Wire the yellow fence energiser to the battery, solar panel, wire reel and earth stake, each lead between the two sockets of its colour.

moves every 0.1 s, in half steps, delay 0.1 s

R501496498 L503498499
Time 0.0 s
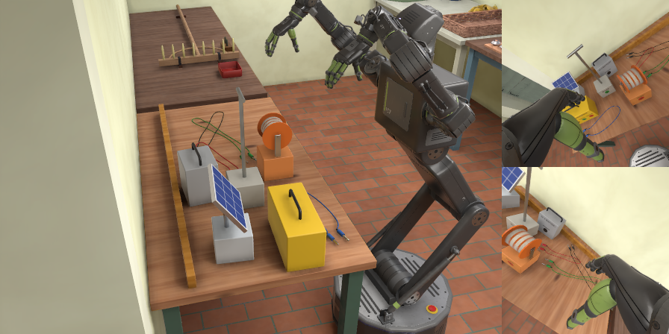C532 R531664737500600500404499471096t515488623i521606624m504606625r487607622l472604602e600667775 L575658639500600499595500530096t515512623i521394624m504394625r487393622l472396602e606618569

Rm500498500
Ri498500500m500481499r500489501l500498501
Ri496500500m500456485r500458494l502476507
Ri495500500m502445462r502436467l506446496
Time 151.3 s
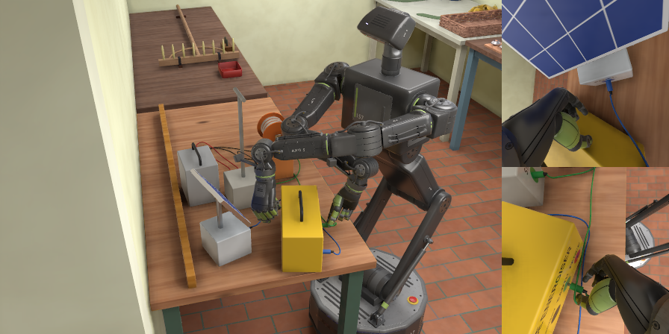C532 R557753568451568445502564577017t515525624i515570625m506544573r490541562l479539558e535699628 L509738563539589525546458578026t502485624i515432625m506456575r490460566l479461560e578671559

R510474516500504504500r500500502 Lt501500500
R512474517501508507500i500497500r500500502 Lt504497501
R512480512500508509500t501499501 Lt506495501
Rt501500501r500499501 Lt509492501
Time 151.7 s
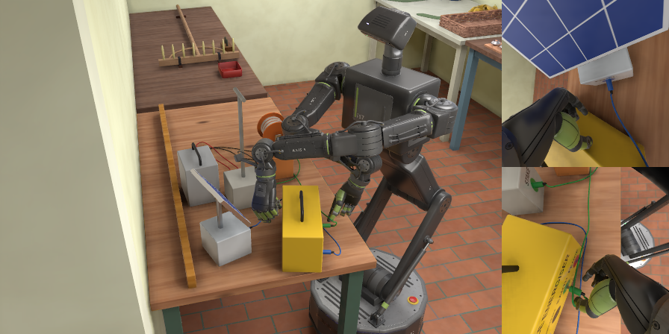C532 R559749570448566446503564577021t515520624i515570626m506544574r490541564l479539560e535697627 L509737562539589525546458578027t503486624i515432625m506456575r490460566l479461560e578671559

R501496503t501501501r500499501 Lt509492500
Rt501501500 Lt507494499
Rt500501500 Lt504496499
Rt500501500
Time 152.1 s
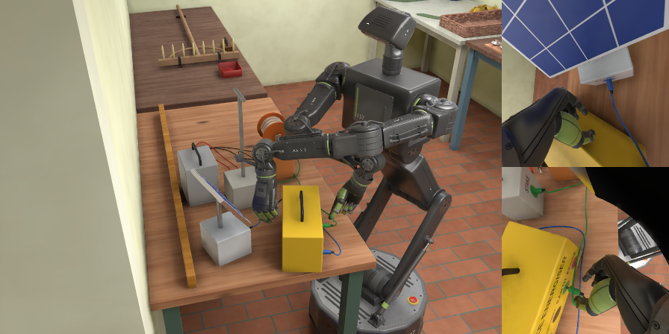C532 R559747571445565447502564577019t516522624i515569626m506544574r490540566l479539559e536697627 L509737562539589525546458578018t514477625i515432625m506456575r490460566l479461560e578671559

Rt500501500
R503500499499500497500t500502500i500499500
R506508487499500493500t501510498i502488497m500500498r500500499l500500499
R508518479500500491500t500502500i500498500m499500500r500500501l500499500
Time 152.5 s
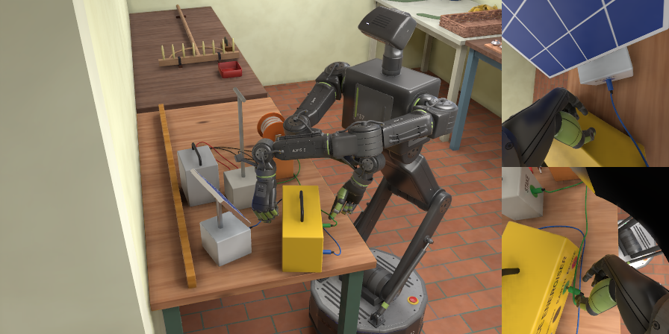C532 R559748571446565447503564576017t515524624i515569626m506544574r490540566l479539559e536697627 L509737562539589525546458578016t515475624i515432625m506456575r490460566l479461560e578671559

R506522478t500511497i501489497m500500498r500500499l500500499
R503520484499498497500t499498501i499503501m500500501r500500501l500500501
Rt500509498i501491498m500500499r500500498l501500499
R502502501t499496501i499503501m500500501r500500501l501500501
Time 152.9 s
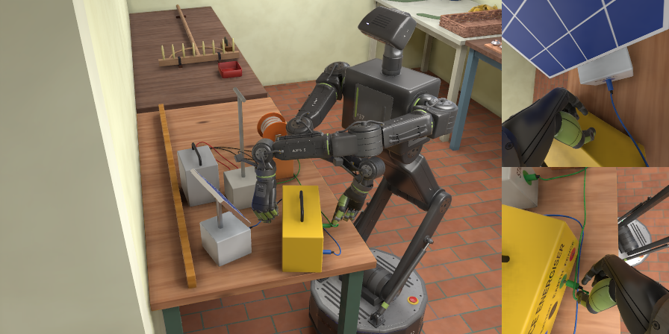C532 R560752566449568447505564576004t516533623i516560624m506544573r490540565l478539559e539699626 L509737562539589525546458578016t515475624i515432625m506456575r490460566l479461560e578671559

Rt499496501i499505501
Rt499499502i499501502r500500501
Ri500499501
Rt499504500i500496500
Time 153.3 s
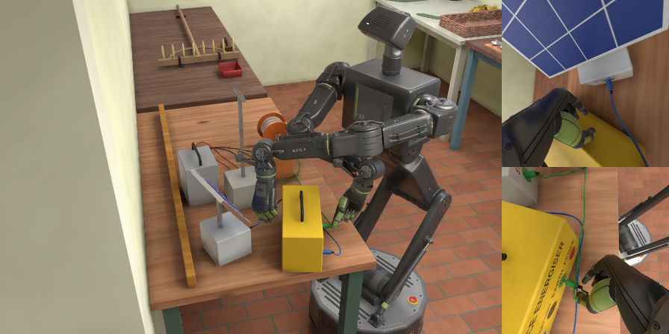C532 R560753566449568447505564576008t516530624i515564625m506544574r490540566l479539560e539699626 L509737562539589525546458578016t515475624i515432625m506456575r490460566l479461560e578671559

Rt500505500i501494500
Rt499505500
Ri501495500
Rt500505500i501494500
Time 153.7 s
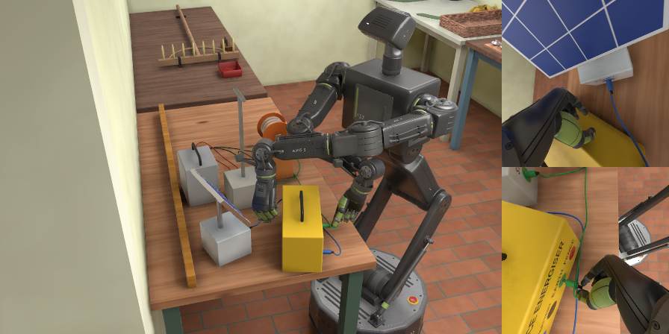C532 R560753566449568446505564576000t516535625i516557626m506544574r490540566l479539560e539699626 L509737562539589525546458578016t515475624i515432625m506456575r490460566l479461560e578671559

Rt500506500i500499500
Rt500507499
Rt500508499i500497499
Rt502522491i504477491m500500498r500500498l500500498
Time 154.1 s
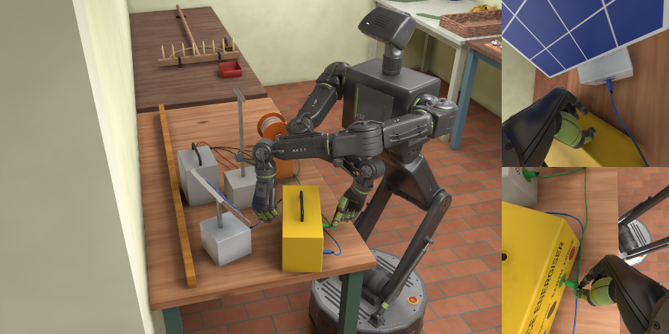C532 R561752566449567446505564576000t515537626i516557627m506544574r490540566l479539560e539699626 L509737562539589525546458578016t515475624i515432625m506456575r490460566l479461560e578671559

Rt504536481i507462480m500500497r500500497
Rt506544472i510455470m500500497r500500497l501500497
Rm500500497r500500497l501500497
Rt507544473i510456471m500500497r500500497
